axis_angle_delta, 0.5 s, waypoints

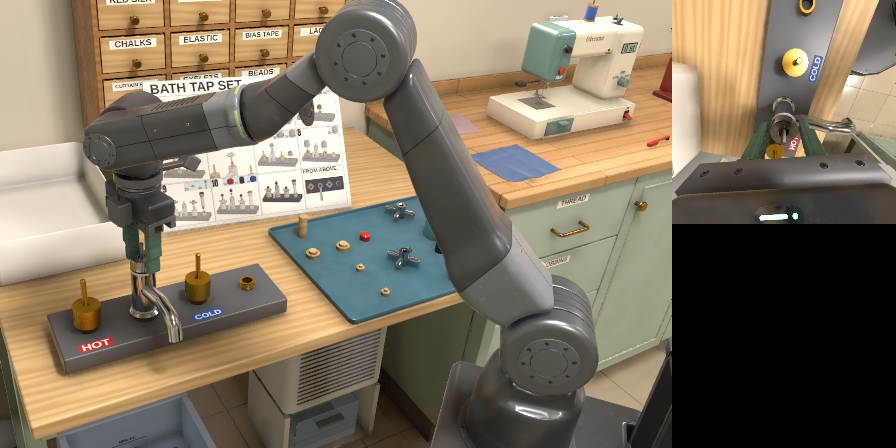R 662 -12 142, 0 0 -100, -91 41 0, 43. Camera 158 769 760, 22 -83 -51, -95 -30 9

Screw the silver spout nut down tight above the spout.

position: 0.0 0.0 0.0; rotation: 0.00 0.00 1.00 59.2
